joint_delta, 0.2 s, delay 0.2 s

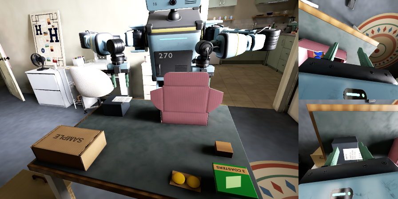R joints 124 63 -101 122 -89 85 -127, 422 -289 141, 1 0 -100, -10 100 0, 60. L joints 112 40 -93 123 85 -87 87, 401 145 110, 1 0 -100, -8 100 0, 62. Torso joints 420. Base. Camera 1185 -3 419, -89 -15 -43, -14 99 -6

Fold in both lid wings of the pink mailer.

R499499500496500499497500 L500498500496501500497500 B468498523
